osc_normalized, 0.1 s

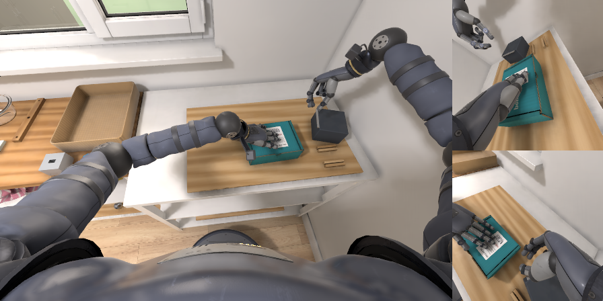R 568 -318 192, -42 14 -89, 81 49 -31, 16, tips 15 31 125, 24 62 126, 6 63 125, -10 40 66, -21 39 59. L 461 -110 66, 1 -1 -100, -43 90 -1, 30, tips 56 -104 75, 27 -144 97, 2 -153 103, -17 -141 103, -40 -122 86. Base. Camera 119 -1 638, 51 0 -86, -1 -100 0

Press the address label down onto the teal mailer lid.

[0.000, 0.000, 0.000, 0.000, 0.000, 0.000, 0.66, 0.000, 0.000, 0.000, 0.000, 0.000, 0.000, 0.000, 0.000, 0.000, 0.000, 0.000, 0.000, 0.000, 0.000, 0.000, 0.002, -0.009, 0.025, 0.000, 0.000, 0.000, 0.39, 0.000, 0.000, 0.000, 0.000, 0.000, 0.000, 0.000, 0.000, 0.000, 0.000, 0.000, 0.000, 0.000, 0.000, 0.000, 0.000, 0.000, 0.000]
